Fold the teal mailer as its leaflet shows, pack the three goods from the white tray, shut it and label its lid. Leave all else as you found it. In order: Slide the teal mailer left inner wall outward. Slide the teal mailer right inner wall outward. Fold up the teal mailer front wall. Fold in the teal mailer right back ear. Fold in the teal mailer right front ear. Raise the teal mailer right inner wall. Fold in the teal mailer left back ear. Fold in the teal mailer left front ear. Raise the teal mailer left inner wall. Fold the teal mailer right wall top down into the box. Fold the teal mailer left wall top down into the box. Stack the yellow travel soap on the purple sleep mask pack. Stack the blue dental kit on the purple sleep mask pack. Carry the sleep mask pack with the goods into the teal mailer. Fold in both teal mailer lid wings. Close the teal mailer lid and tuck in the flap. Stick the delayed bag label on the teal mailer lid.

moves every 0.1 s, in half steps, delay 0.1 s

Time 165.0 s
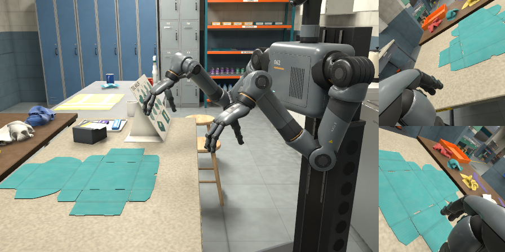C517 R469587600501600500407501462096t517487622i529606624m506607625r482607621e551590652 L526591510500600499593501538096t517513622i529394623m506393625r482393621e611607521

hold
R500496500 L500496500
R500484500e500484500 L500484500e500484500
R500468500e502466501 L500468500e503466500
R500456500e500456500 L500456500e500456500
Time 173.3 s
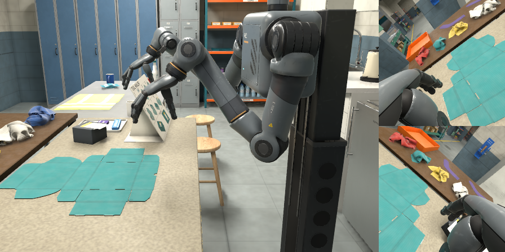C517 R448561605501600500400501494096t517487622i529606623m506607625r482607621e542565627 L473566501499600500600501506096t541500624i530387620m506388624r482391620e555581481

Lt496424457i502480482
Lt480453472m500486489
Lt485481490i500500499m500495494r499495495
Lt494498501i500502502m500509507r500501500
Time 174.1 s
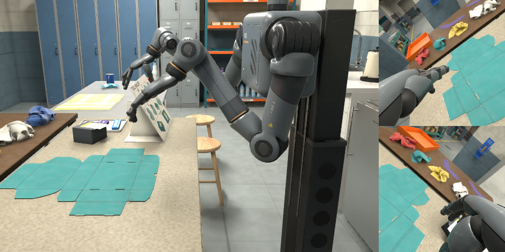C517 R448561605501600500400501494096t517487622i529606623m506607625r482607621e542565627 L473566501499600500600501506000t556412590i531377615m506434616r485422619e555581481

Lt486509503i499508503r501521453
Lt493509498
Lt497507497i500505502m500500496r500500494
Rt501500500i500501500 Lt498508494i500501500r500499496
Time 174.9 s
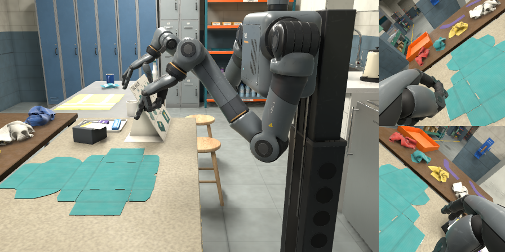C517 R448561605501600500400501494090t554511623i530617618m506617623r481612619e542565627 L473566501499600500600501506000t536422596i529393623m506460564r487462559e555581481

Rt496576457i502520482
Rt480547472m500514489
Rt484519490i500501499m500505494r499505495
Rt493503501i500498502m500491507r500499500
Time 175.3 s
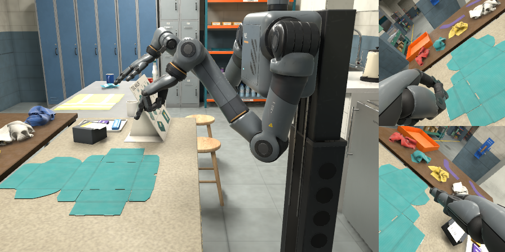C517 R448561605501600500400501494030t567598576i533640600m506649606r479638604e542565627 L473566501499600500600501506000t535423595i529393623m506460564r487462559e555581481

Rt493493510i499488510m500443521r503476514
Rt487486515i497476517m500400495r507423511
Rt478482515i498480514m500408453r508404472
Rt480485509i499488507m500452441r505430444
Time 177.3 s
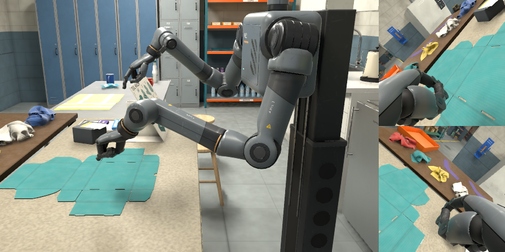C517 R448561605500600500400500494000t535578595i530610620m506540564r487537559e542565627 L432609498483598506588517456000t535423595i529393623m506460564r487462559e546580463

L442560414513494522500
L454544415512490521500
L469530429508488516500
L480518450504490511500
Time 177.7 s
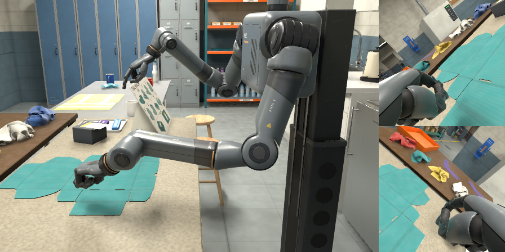C517 R448561605501600500400501494000t535578595i530610620m506540564r487537559e542565627 L419621480469594514586534463000t535423595i529393623m506460564r487462559e543578456

L491508478
L498502493
hold
hold
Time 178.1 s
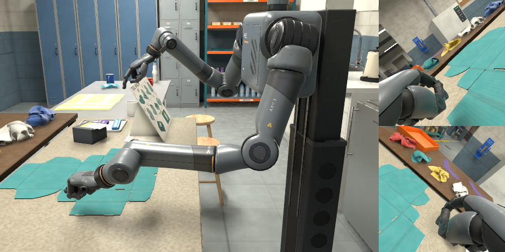C517 R448561605501600500400501494000t535578595i530610620m506540564r487537559e542565627 L417623475465593514586537466000t536423595i529393623m506460564r487462559e543578455

L500500500
Re491516476
Re483532450
R500500500e480534440
Re479530439
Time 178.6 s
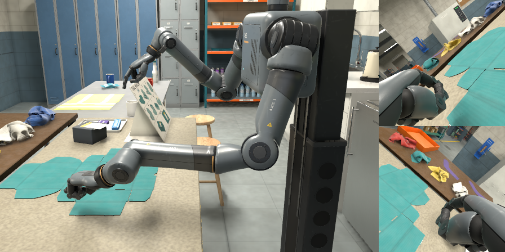C517 R448561605501600500400501494000t535578595i530610620m506540564r487537559e540570619 L417623475465593514586537466000t536423595i529393623m506460564r487462559e543578455

R500498500e479526439
Re484516455
hold
hold
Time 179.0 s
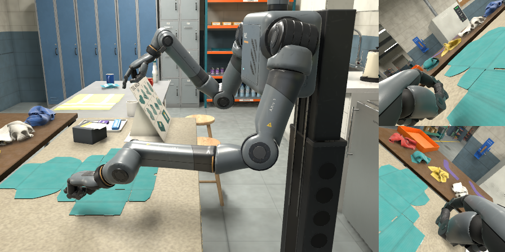C517 R448561605501600500400501494000t535578595i530610620m506540564r487537559e536574609 L417623475465593514586537466000t536423595i529393623m506460564r487462559e543577455

R484536501500500503500
R466574502501498506500 L500500500499498502500
R462588501500498507500
R462588501500498507500
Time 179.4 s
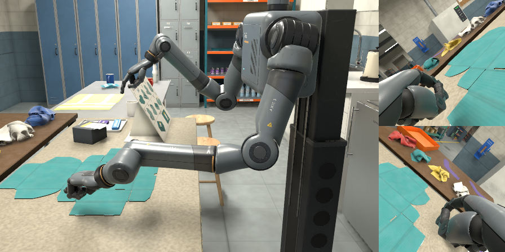C517 R443571605498600500400498493000t535578595i530610620m506540564r487537559e541576608 L417623475465593513586537467000t536423595i529393623m506460564r487462559e543578456

R462588501500496507500
R462588501500496507500
R460586500498498509500
R460588500498498509500
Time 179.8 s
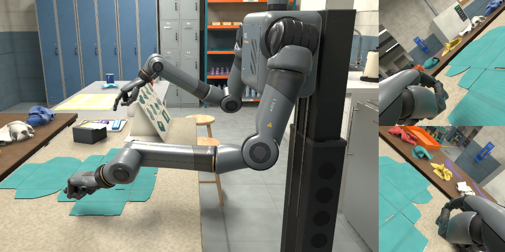C517 R435591606494600500401494491000t535578595i530610620m506540564r487537559e544577605 L417623475465593513586538467000t536423595i529393623m506460564r487462559e543578456

R462588501500498507500
R460588503500498507500
R460588500500498507500
R463582499500498507500
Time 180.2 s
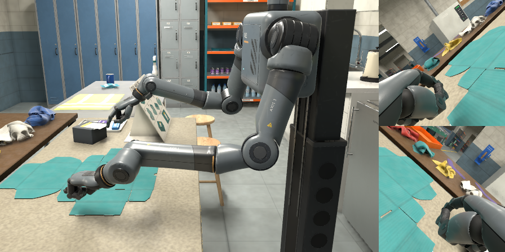C517 R427607606490599499401490490000t535578595i530610620m506540564r487537559e543578604 L417623475465593513586538467000t535423595i529393623m506460564r487462559e543578456

R479550502
R493516502
R500502500
hold
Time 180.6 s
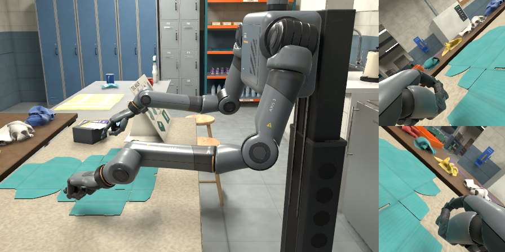C517 R422619606487599499402487489000t535578595i530610620m506540564r487537559e540578602 L417623475465593513586538467000t536423595i529393623m506460564r487462559e543578456

hold
hold
R504530498 L498530499500502500500
R507558498499502502500 L497560498e484496501
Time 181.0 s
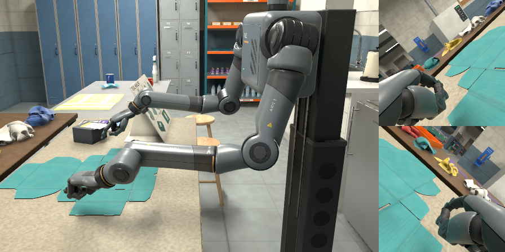C517 R422619606486599499402486489000t535578595i530610620m506540564r487537559e541578602 L417623475465593513586538466000t536423595i529393623m506460564r487462559e542577456

R507562498 L497562498500502500500e482496501
R506548499500502500500 L497548500e484494498
R506536499 L500534500e488494496
R503526500 L502526497e492496497
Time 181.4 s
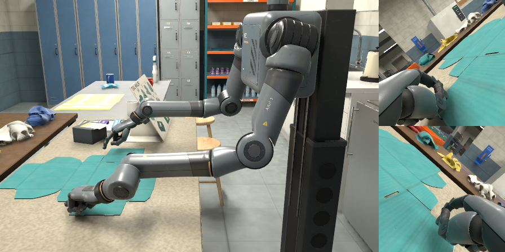C517 R424631606486599498401486490000t535578595i530610620m506540564r487537559e542579600 L416635475465593514586538465000t535423595i529393623m506460564r487462559e539577456

L501514498i500497498e496500499
R500504500 Li500498498e499500502
L501510498i500498498
Li500498497
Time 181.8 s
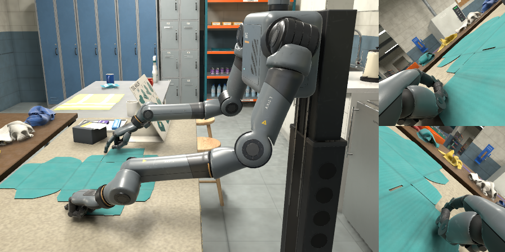C517 R424634606486599498401486490000t535578595i530610620m506540564r487537559e542579599 L416637475464592514585539465000t536422593i529391622m506460564r487462559e539576455

L501510498500500497500
R498500499 Li500498497
R497500498 Lt499502503i500499497
L500508500t499503504i500501500
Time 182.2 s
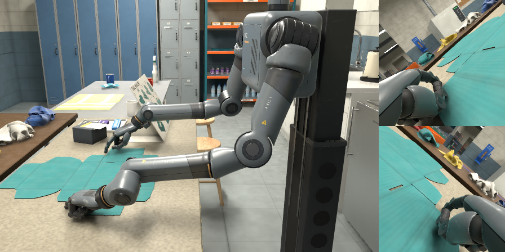C517 R424634606486599498401486490000t535578595i530610620m506540564r487537559e541579599 L417637475464592514586538465000t535421592i530389619m506460564r487462559e538576455

Li500502502
Lt500504505i500501502
hold
Lt500505505
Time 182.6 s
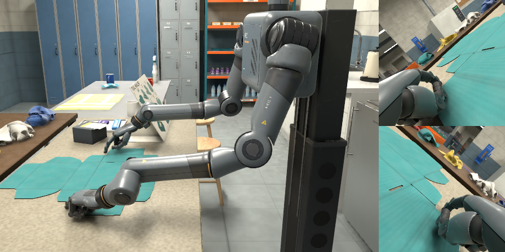C517 R424634605486599498401486490000t535578595i530610620m506540564r487537559e541579599 L417637475464592514586538465000t535421593i530390620m506460564r487462559e538576455

R497502500 Lt500505505
R497506500
R498508499 Lt500505505
hold
Lt500505505
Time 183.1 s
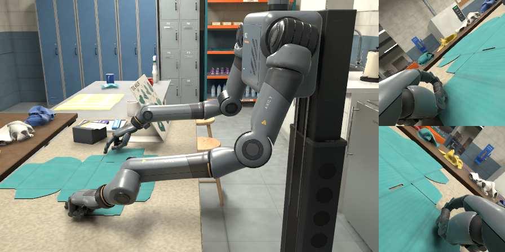C517 R424635606486599498401486490000t535578595i530610620m506540564r487537559e541579599 L416637475464592514586538466000t535422594i530390620m506460564r487462559e538576455

hold
Lt500505505
Lt500506505
L504510498
R511504498i500499501 L514508498t500506506
R525506496 L528508496
R534506488501498498500 L548508486
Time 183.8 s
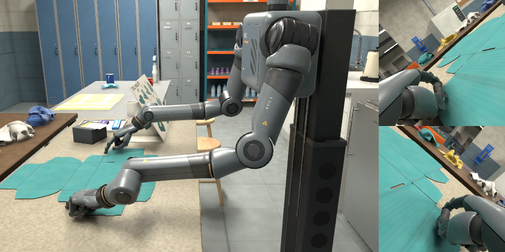C517 R426636605486599498401486491000t535578595i530613620m506540564r487537559e544579599 L419637475464592514586538466000t535423594i530390620m506460564r487462559e541577455

R541504479501496498500 L562508477498496499500
R544504475501494498500 L568508473t501505505
R542504474501494498500 L566508472500496500500
R540504473500494497500i500496502 L566508472500494500500e568508499
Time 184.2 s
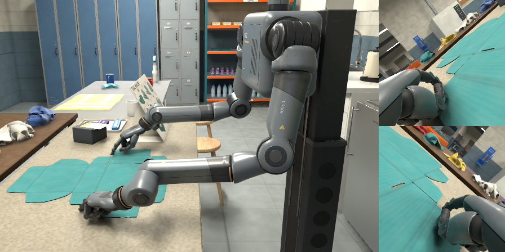C517 R435636600486599499402485487000t535578595i530613620m506540564r487537559e553581598 L432637470464592513587539468000t535423595i530390620m506460564r487462559e556580452

R540504473500494497500e540500513 L566508472500494497500e569506502
R540504473500494500500i499494502e540498513 L566508472500496497500e565500497
R542504474500494500500e540498503 L566508472498496499500e566496492
R543504473500494497500i499494502 L566508472498496499500
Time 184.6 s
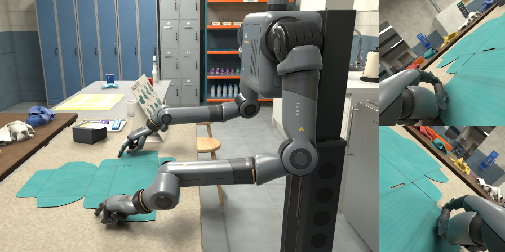C517 R444636595485599498403485483000t535578595i530611620m506540564r487537559e562581599 L446637464464592512588538472000t536423595i530390620m506460564r487462559e570580452

R542504471 L566508472498496499500t500504504
R540504473500494497500 L566508472498494499500
R540504473501494498500 L568508473
R542504474501494498500i500495501 L568508473501496498500
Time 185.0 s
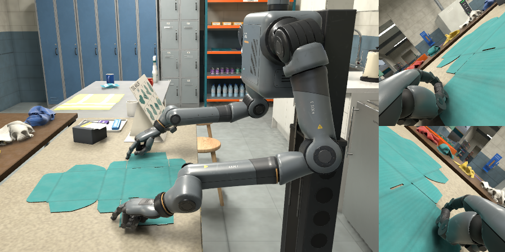C517 R451635590485599497403485480000t535578595i530610621m506540564r487537559e568581597 L458637459463592510589538474000t536423595i530390620m506460564r487462559e580578451

R540504473500494497500e534492505 L562508474501494498500
R525504484e519494512 L539506485t499504504
R509504494e505498506 L515506494498500499500
Ri500496501e499500504
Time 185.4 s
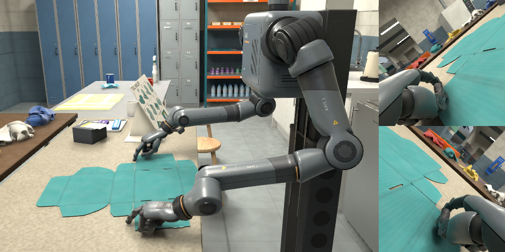C517 R458635585486599496404485478000t535578595i529609621m506540564r487537559e575579598 L468637455463592510590538477000t535423595i530390620m506460564r487462559e591575449

Lt500503504
Ri500497501
B499500500
Ri500498502 B498500499
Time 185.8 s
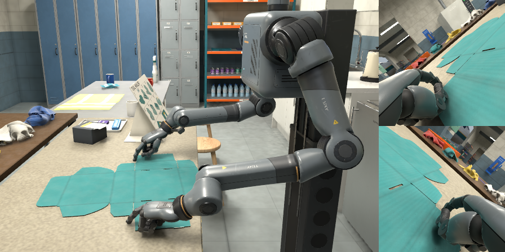C517 R458636585486599496404485478000t535578595i529609620m506540564r487537559e575579598 L468637455463592510590538477000t535423595i530390620m506460564r487462559e591575449

B496500498
Lt500504503 B495500497
Ri500496501 B494500496
Ri499495502 B492500495
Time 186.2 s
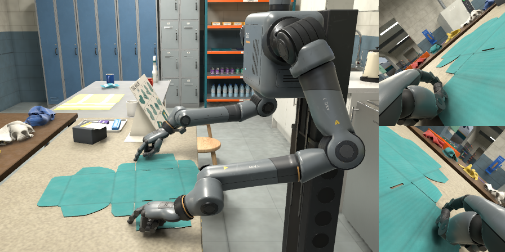C517 R460636586486599496404485478000t535578595i530611621m506540564r487537559e577579598 L469637455463592510589538477000t535422594i530390620m506460564r487462559e592575449

B491500495
R502504501 B491500495
Ri500496501 Lt501504504 B490500495
Lt501504504 B490500494
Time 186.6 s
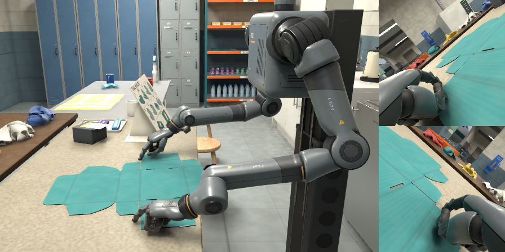C517 R465636588486599496403485480000t535578595i530612620m506540564r487537559e583579598 L472637457463592510589538475000t535423594i530390620m506460564r487462559e596575449

B490500494
Ri499494502 B490500495
B490500496
Ri499493502 B491500496
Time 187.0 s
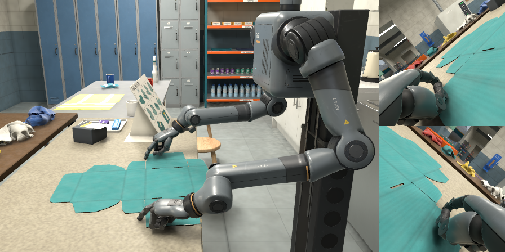C517 R471636590486599497403485481000t535578595i530611620m506540564r487537559e588579599 L476637459463592511589538474000t535423594i530390620m506460564r487462559e599575449

B493500496
B494500496
B495500497
B496500498
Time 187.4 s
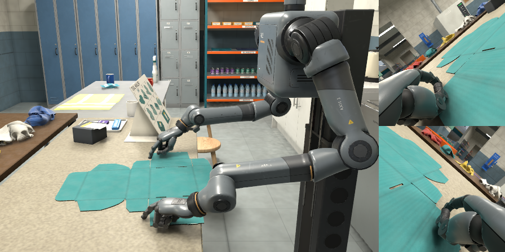C517 R474636591486599497403485482000t535578595i529610620m506540564r487537559e592579599 L478637461464592511588538473000t535423594i530390620m506460564r487462559e601575449

L503506502 B497500499
hold
hold
Lt501504505 B498500499
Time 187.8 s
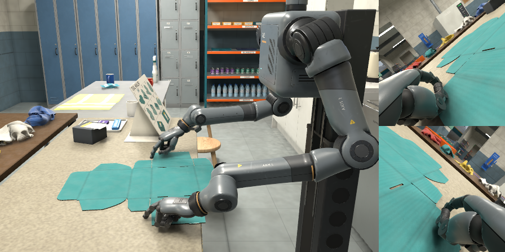C517 R475636592485599497403485483000t535578595i529609620m506540564r487537559e593579599 L479637461464592511588538473000t535423594i530390620m506460564r487462559e601575449

B496500498
Ri499494502 B494500497
Lt500504504 B493500496
B492500496
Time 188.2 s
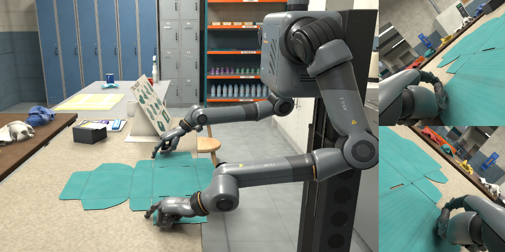C517 R478636592485599497403485483000t535578595i529609620m506540564r487537559e596579599 L480637462464592512588538472000t536423595i530390620m506460564r487462559e603575449

B491500495
B491500495
B490500495
Ri499495503 B490500495
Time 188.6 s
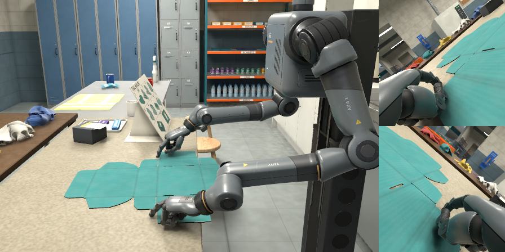C517 R483636594485599497402485485000t535578595i529609621m506540564r487537559e601579599 L483637464464592512588538471000t535423595i530390620m506460564r487462559e606575449

B490500495
B491500495
Ri500496502 B491500495
Ri500495502 B492500496
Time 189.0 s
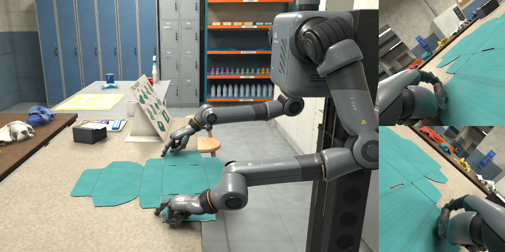C517 R487635596485599497402485486000t535578595i530611621m506540564r487537559e605579599 L486637465464592513587538469000t535423595i530390620m506460564r487462559e608575449

Ri499494502 B494500497
Lt501504503 B495500498
Ri500495501 B496500498
hold
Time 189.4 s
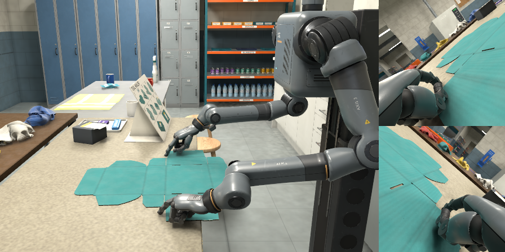C517 R491635597485599497402485487000t535578595i530611621m506540564r487537559e609579598 L489637466464592513587538469000t535423594i530390620m506460564r487462559e611575448

Ri500496501 B498500499
Ri499494501 B496500498
B494500497
hold
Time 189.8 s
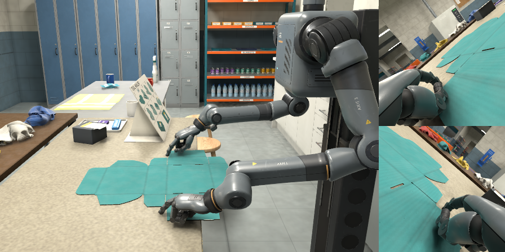C517 R493636597485599497402485487000t535578595i530610620m506540564r487537559e611579598 L490637467464592513587538468000t535423594i530390620m506460564r487462559e612575448

Ri499493502 Lt500504505
Ri500495502
hold
hold
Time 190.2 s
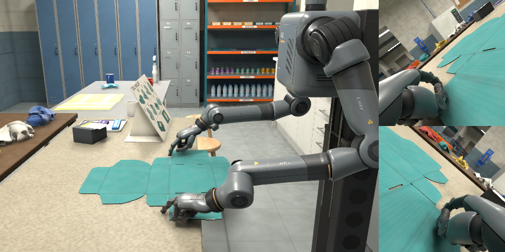C517 R494635598485599497402485488000t535578595i529608621m506540564r487537559e612579598 L490637467464592514587538468000t536423595i530390620m506460564r487462559e612575448

Lt500503503
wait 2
R497500500500500500500e500502487 L498502499500500500500
Ri500497501e496506465 Lt500503502
Re493510447
